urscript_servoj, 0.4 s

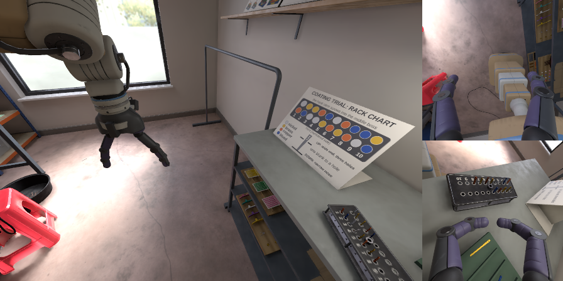R joints 82 125 -95 103 -48 45 96, 213 -531 920, 56 51 -65, 83 -39 40, 13, tips 0 -15 129, 0 15 130. L joints 140 13 -121 92 -72 46 -107, 400 177 1058, 0 0 -100, 0 -100 0, 126, tips 0 75 146, 0 -74 147. Torso joints 450. Base. Head -2 36. Camera 111 -5 1335, 81 -2 -59, -3 -100 0
servoj([1.4338, 2.1877, -1.6665, 1.8018, -0.8322, 0.7934, 1.6737]) # right
rq_move(229) # right
set_thumb([0.000, -0.015, 0.129]) # right
set_index([0.000, 0.015, 0.130]) # right
servoj([2.4383, 0.2338, -2.1119, 1.5991, -1.2521, 0.7949, -1.8726]) # left
rq_move(0) # left
set_thumb([0.000, 0.075, 0.146]) # left
set_index([0.000, -0.074, 0.147]) # left
set_torso([0.450])
set_base([0.000, 0.000, 0.0000])
set_head([-0.0320, 0.6309])

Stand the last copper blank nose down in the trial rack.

servoj([0.9341, 2.0024, -1.2238, 1.5315, -1.0602, 0.6663, 1.1166]) # right
rq_move(230) # right
servoj([2.4399, 0.2352, -2.1114, 1.5999, -1.2528, 0.7959, -1.8730]) # left
set_base([0.000, 0.000, 0.0001])
